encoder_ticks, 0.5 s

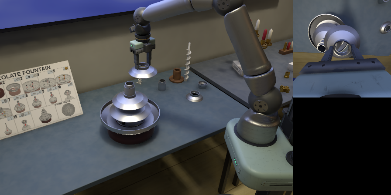R joints 35 26 4 87 -2 67 20, 499 -296 329, 0 0 -100, -78 -62 1, 57. Torso joints 504. Base. Camera 476 828 874, 0 -84 -54, -100 -1 1
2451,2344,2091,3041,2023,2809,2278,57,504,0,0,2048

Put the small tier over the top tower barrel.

2354,2374,2106,3002,2016,2819,2388,44,504,0,0,2048
